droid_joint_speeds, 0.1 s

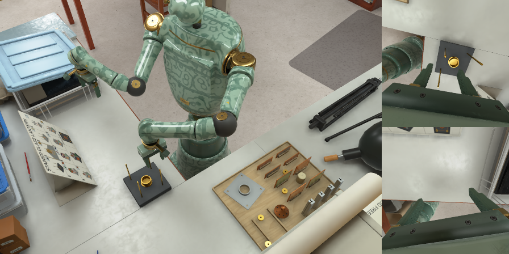R joints 63 -22 59 110 47 155 39, 408 -398 1041, 0 0 -100, 0 -100 0, 110. L joints 94 28 -102 90 -119 93 108, 494 128 1000, 0 1 -100, 96 -28 0, 60. Torso joints 399. Base. Camera 958 755 2142, -48 -42 -77, -64 77 -2

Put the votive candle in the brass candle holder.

[0.00, 0.00, 0.00, 0.00, 0.00, 0.00, 0.00, 0.00, -0.01, 0.88, -0.12, 1.01, -0.23, -0.10, 0.20, 0.46, -0.001, 0.000, 0.000, 0.00]
